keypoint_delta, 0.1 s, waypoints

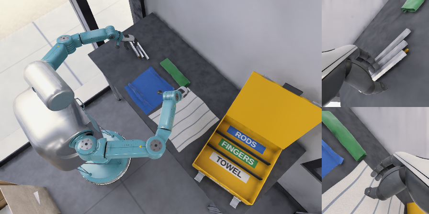R 67 1236 581, 0 100 0, 68 -1 74, 30, tips 15 24 125, 21 69 125, 4 69 125. L -272 1304 1025, 0 100 0, -88 0 -47, 40, tips 15 -19 125, 21 -74 125, 4 -74 125. Base. Camera 1339, -4 92 39, 100 4 0

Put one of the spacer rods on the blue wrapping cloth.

R501500500497500496503500503t500500500i500500500m500500500 L501506499504500503495500500t500500499i500500500m500500500 B500500500
